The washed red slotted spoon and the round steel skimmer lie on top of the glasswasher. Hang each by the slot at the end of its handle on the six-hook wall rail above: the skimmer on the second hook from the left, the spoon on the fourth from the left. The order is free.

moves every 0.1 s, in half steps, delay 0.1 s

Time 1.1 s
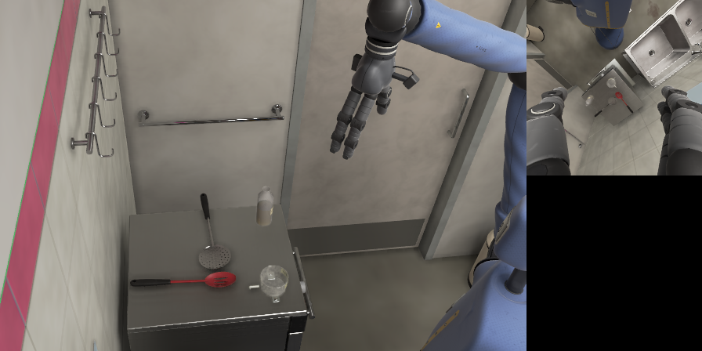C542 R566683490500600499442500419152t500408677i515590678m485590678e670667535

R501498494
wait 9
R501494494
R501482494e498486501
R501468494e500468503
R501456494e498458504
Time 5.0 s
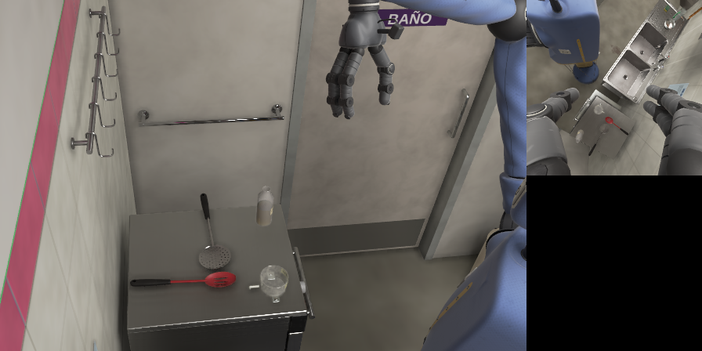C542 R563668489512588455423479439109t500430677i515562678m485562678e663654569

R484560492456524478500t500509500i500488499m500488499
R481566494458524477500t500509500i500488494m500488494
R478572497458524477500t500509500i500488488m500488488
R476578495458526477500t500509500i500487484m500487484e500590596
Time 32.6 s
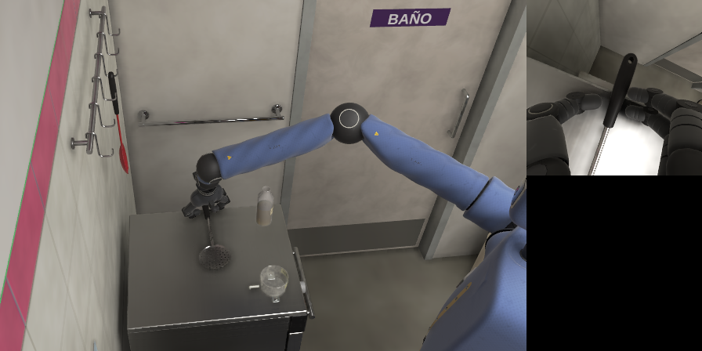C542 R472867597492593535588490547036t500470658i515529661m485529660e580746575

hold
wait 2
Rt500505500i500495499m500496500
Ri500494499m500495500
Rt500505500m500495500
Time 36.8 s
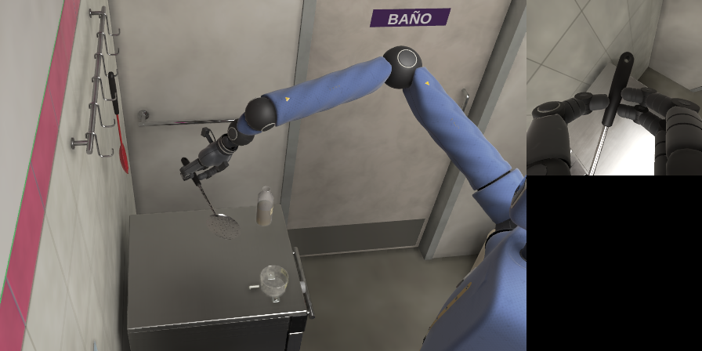C542 R465802572445582517567531567014t500481659i515520658m485515661e613710595

R494408442497480512500i500495500e526474505
R495408444500482513500
R494408442501480512500
R495410441503480508500
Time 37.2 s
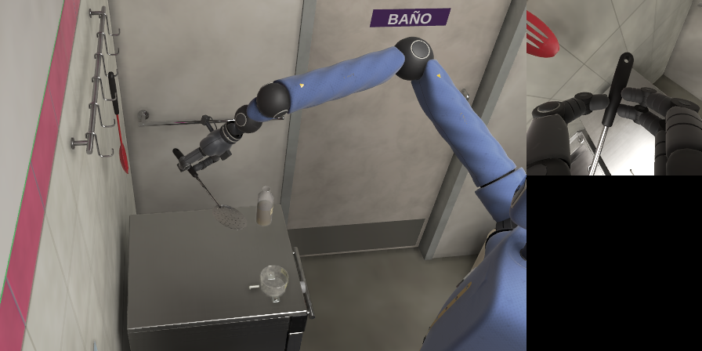C542 R463779558434575507552538577014t500481659i515520658m485515661e619702595

R494410439503480508500
R495408436506480508500
R497410440508480507500m500486491e505464474
R497408440509480506500
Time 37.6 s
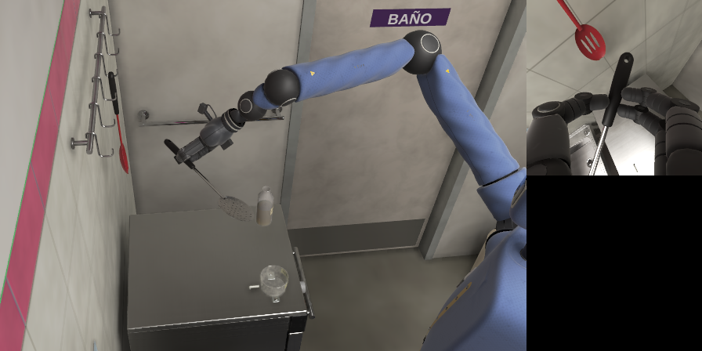C542 R462759545430571500537537585014t500481659i515520658m485515661e621695591

R499410438511480504500
R497410437514480505500
R497410437515480504500
R499410436517480502500
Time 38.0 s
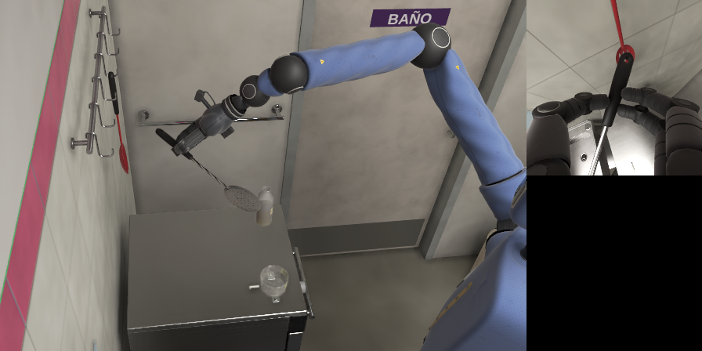C542 R461740532428569496522529593014t500481659i515520658m485515661e623685583

R499410433518480501500
R501410434521480502500
R501412434524480502500e499450426
R501412434526482501500
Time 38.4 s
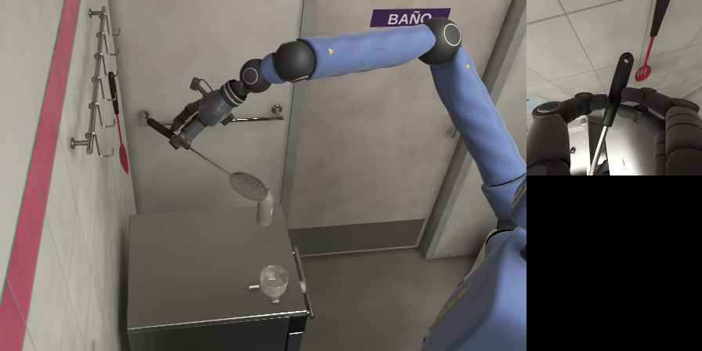C542 R460720519427568495506514599014t500481659i515520658m485515661e623674570

R502410433526482501500
R501412432527482500500
R500418437529482498500
R493432445526486498500i500496501m500486490
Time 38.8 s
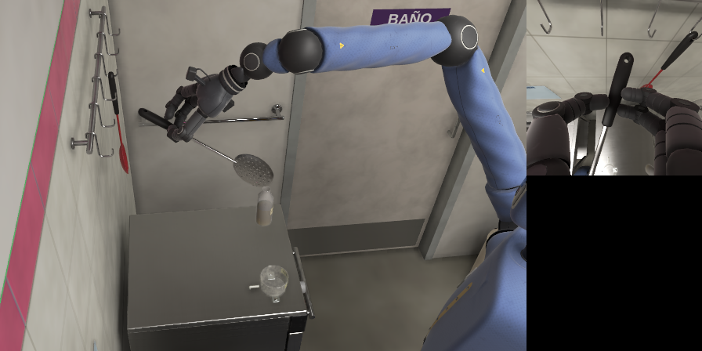C542 R461701505428569499492494599014t500481659i515520658m485515661e624663550

R485446454522490499500
R473468468513494500500
R463484481506496501500
R462494489
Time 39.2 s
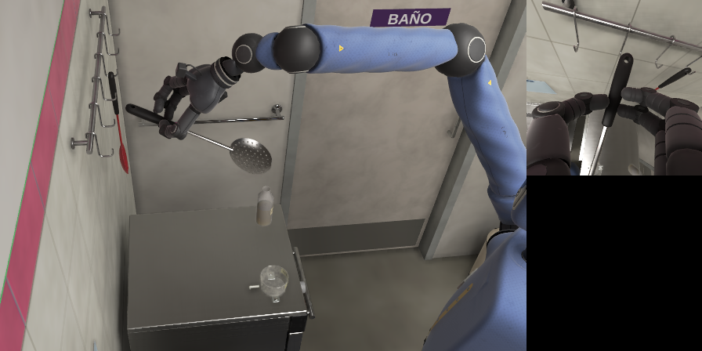C542 R456692496428570503485481597014t500481659i515520659m485515661e622658532

R470496493
R484496492
R497496492
R504496495
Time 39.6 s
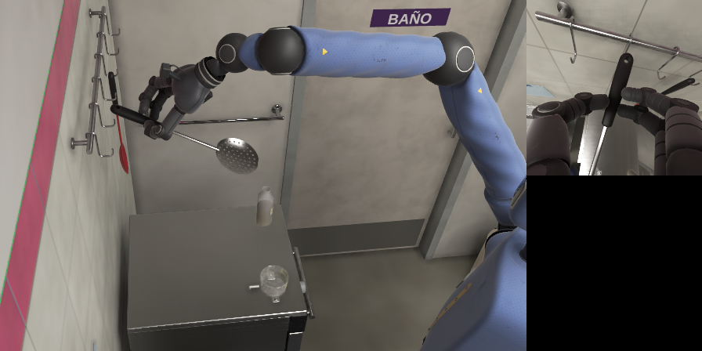C542 R449692496428570502484480597014t500481659i515520659m485515661e616661526

hold
hold
hold
hold
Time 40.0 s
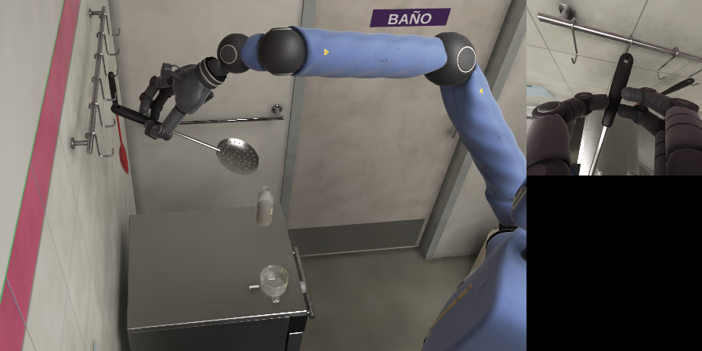C542 R450691495428569503484480597014t500481659i515520659m485515661e616661526

hold
Rt500513492m500485489
R504498495
hold
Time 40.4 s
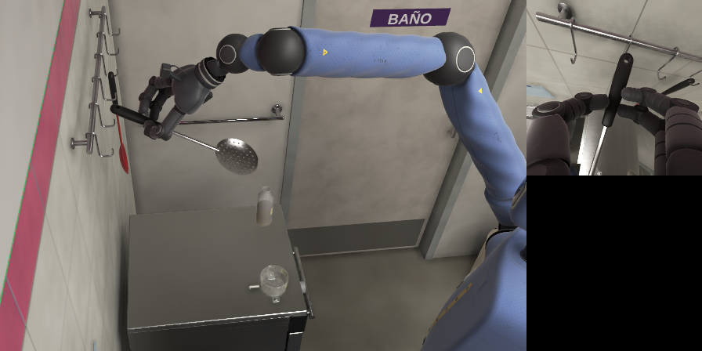C542 R450692495428569503484480597014t500481659i515519659m485515661e616661526

hold
hold
R502502499
R500508500
R496516501
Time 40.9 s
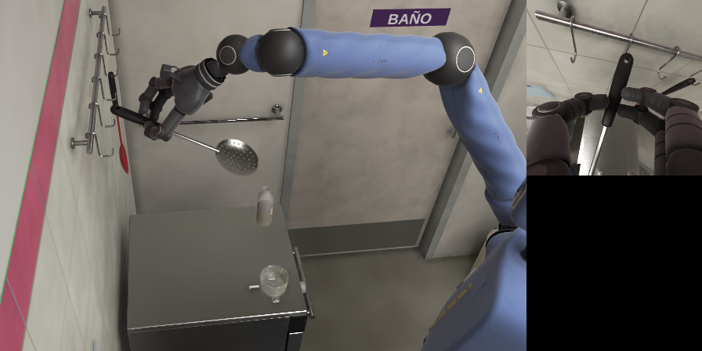C542 R449693496428569503485480597014t500481659i515519659m485515661e616661526

R494520502
R496520501
R499516498
R500512497
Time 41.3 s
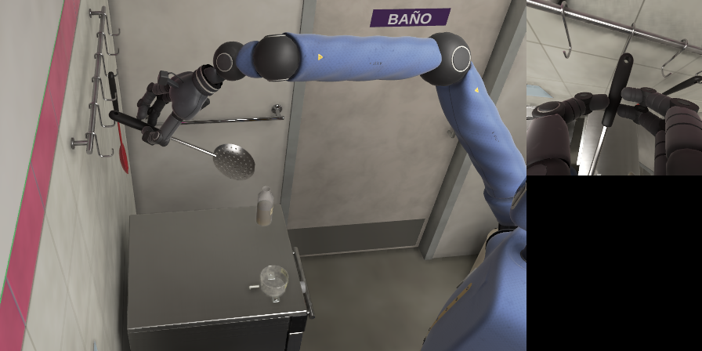C542 R448697497428569503485480597014t500481659i515519659m485515661e615662528

R500510497
R501510494
R501512494501500502500
R499514498499498506500
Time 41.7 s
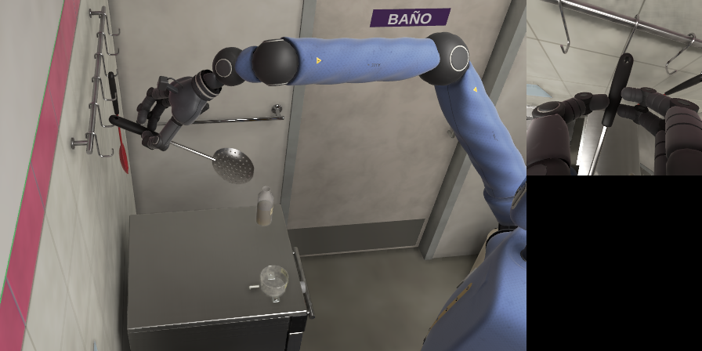C542 R448700497428569503485480597014t500481659i515519659m485515661e614663530

R499516498497496510500
R497518502494496519500i500497501m500485488
R496520501493494528500
R494522502493492533500
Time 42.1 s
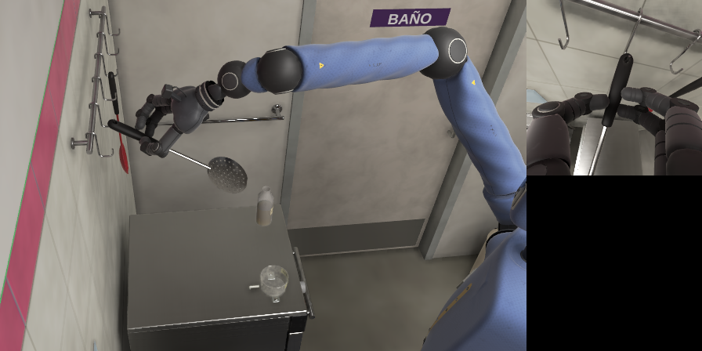C542 R446705497420560499485481597014t500481659i515519659m485515660e616665539

R491520502495490536500
R487522500496490538500
R485520496496492538500
R484520495496494538500
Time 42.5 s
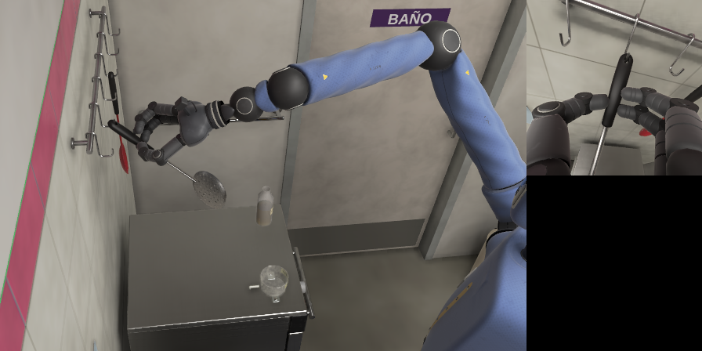C542 R443709497407536492484480597014t500481659i515519659m485515660e618670557

R481518494496494538500
R479516496496494538500
R479516496499494538500
R479514496500496540500
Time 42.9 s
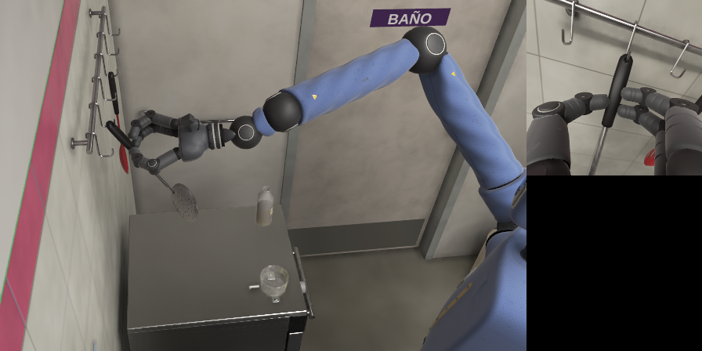C542 R439712497401508487486478597014t500481659i515519659m485515660e615680568

R478512494499498538500e457554513
R475510494499498538500e452552499
R475508494499498536500e446552491
R480508493499498531500e448546484
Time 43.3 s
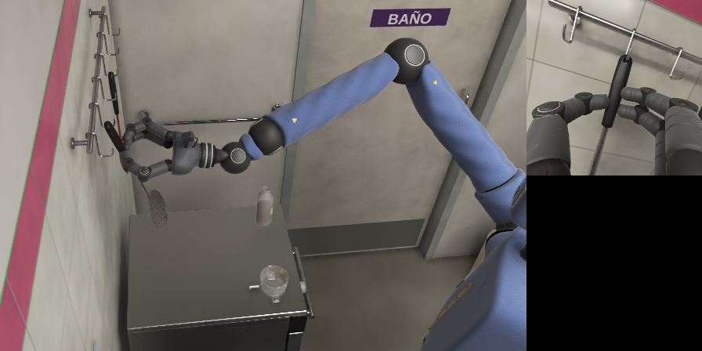C542 R434714497403481486491476597014t500481659i515519660m485516660e607690571

R484506495498498524500
R488504494499500516500
R491500494500500510500
hold
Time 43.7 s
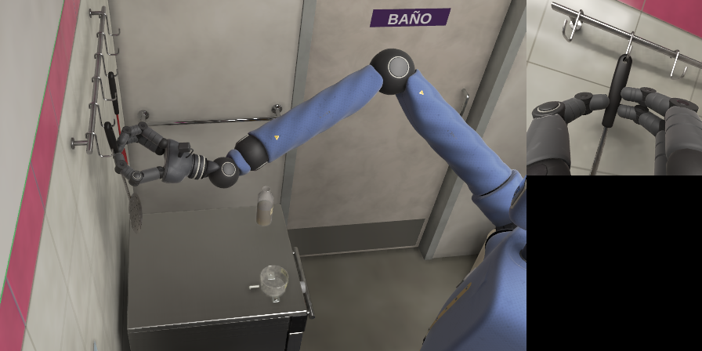C542 R430715497407466486494476597014t500481659i515519659m485515660e599696567

R496500495501500502500
hold
hold
Rt500510494i500498501m500488492
Rt500504498i500499500m500496497
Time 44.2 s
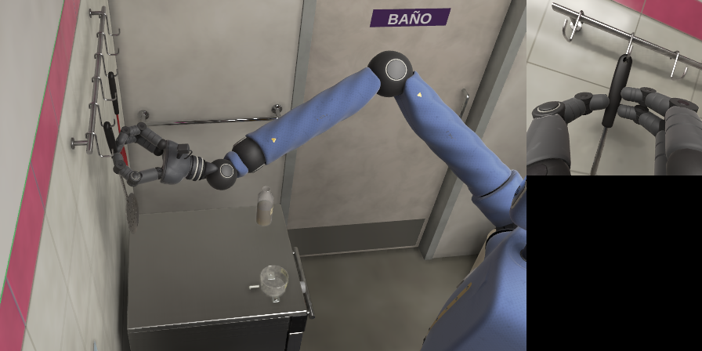C542 R430715497408464486495476597014t500481659i515519659m485515660e597697566

Rt500499500i500501500m500501500
Rt500498500i500502500m500502500
Rt500496500i500504500m500503500
Rt500495500i500505500m500505500
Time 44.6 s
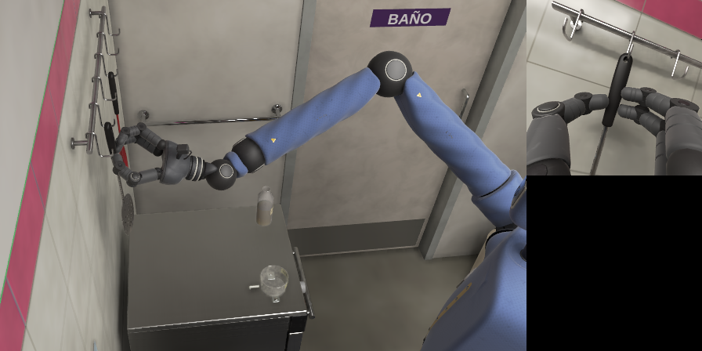C542 R430715497408464486495476597015t500480659i515519659m485516660e597698566

R504496495501500502500t500488501i500512501m500513500
Rt500485503i500515509m500520506
Rt500486505i500513507m500516506
Ri500507504
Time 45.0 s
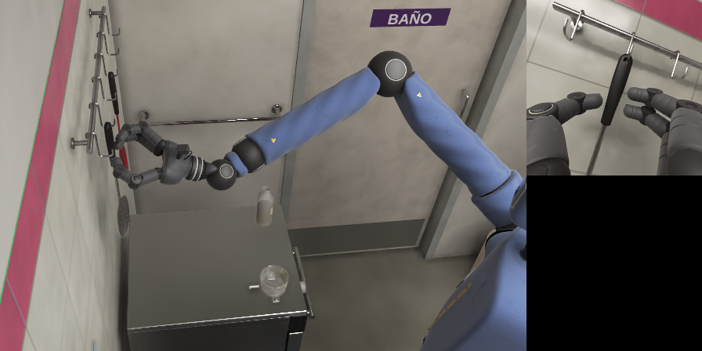C542 R430715497408464486495476597040t500468661i515531662m485529662e597697566

Rt500497502
hold
hold
hold
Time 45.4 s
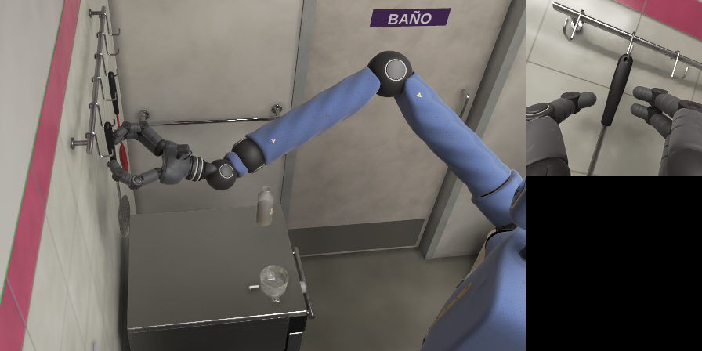C542 R430715497408464486495475597055t500460665i515538666m485538666e597697566

hold
R502498496
R505498496
R512498496
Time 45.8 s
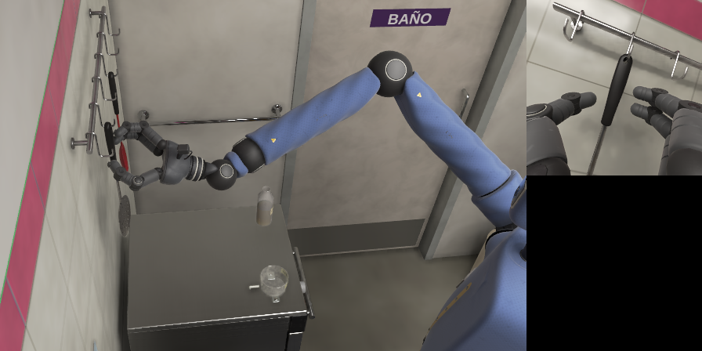C542 R430715497408464486495475597055t500460665i515538666m485538666e597697566

R520500497
R533502500
R544504502
R558510504
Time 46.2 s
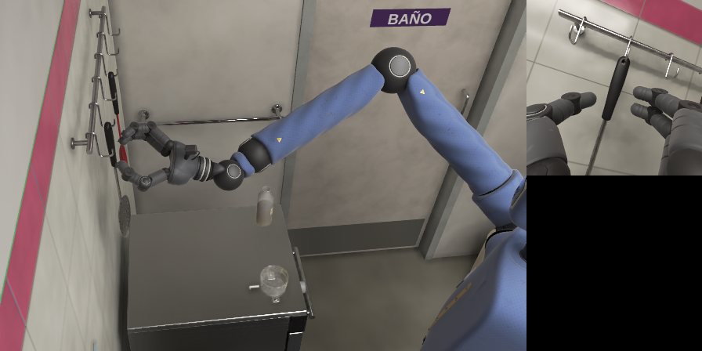C542 R435716498408464486495475597055t500460665i515538666m485538666e600696568

R568518507
R574520509
R577520509
R569518505
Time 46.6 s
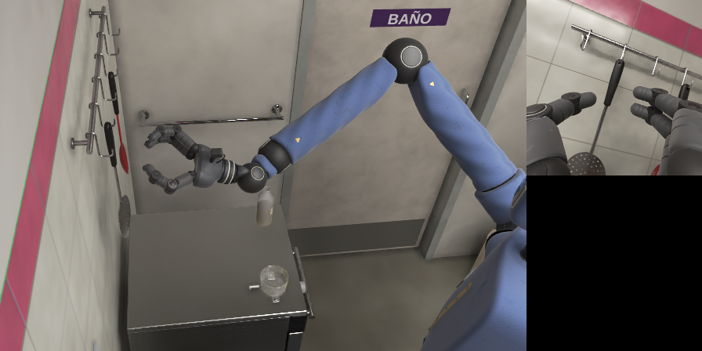C542 R451720500408464486495476597055t500460665i515538666m485538666e608692574

R555516503e522486509
R534510499e512486499
R515504496e503494498
R504500495e499500498
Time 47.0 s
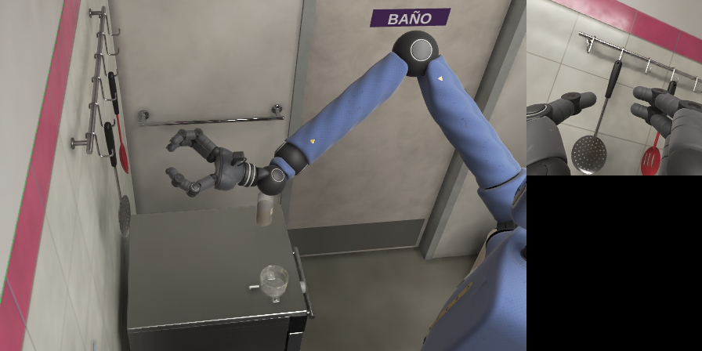C542 R462723502408464486495476597055t500460665i515538666m485538666e614687576

hold
R502498496
hold
hold
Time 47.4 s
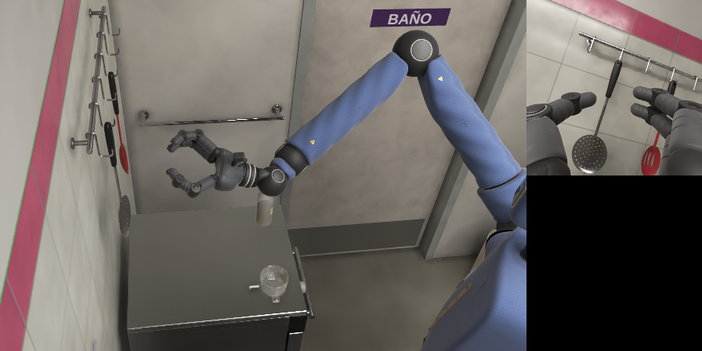C542 R462723502408464486495476597055t500460665i515538666m485538666e614687575

hold
R500496493
R498496491
R500498493
hold
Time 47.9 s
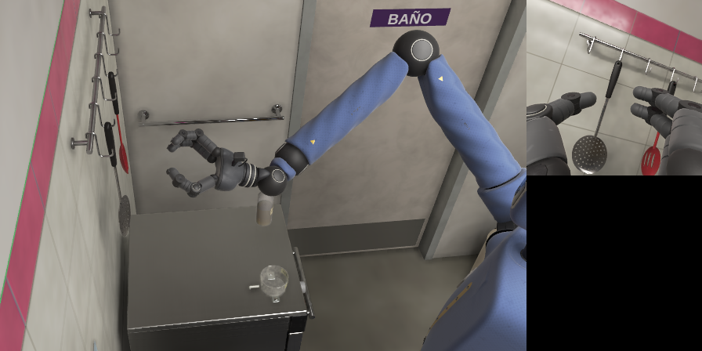C542 R462723502408464486495476597055t500460665i515538666m485538666e614687575

hold
hold
hold
hold
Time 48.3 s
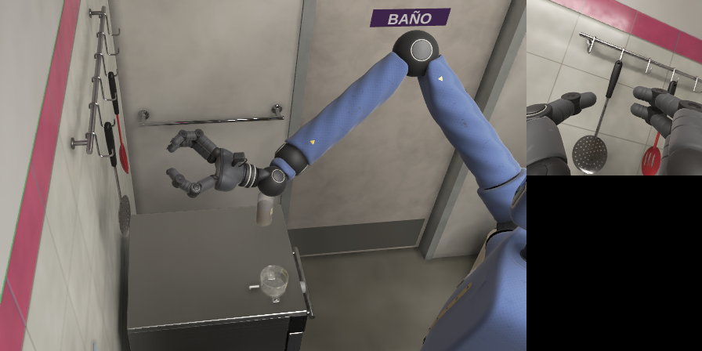C542 R462723502408464486495476597055t500460665i515538666m485538666e614687575

hold
hold
hold
hold
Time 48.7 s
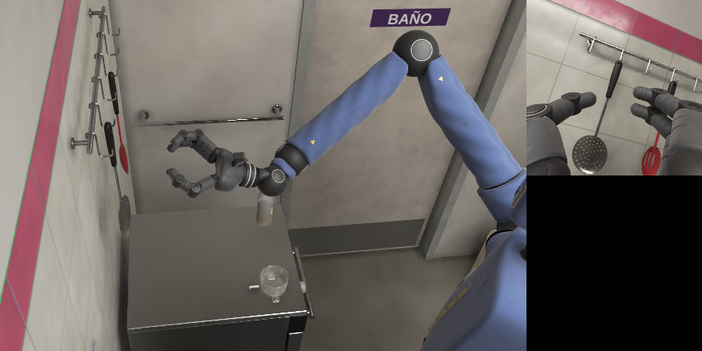C542 R462723502408464486495476597055t500460665i515538666m485538666e614687575

done
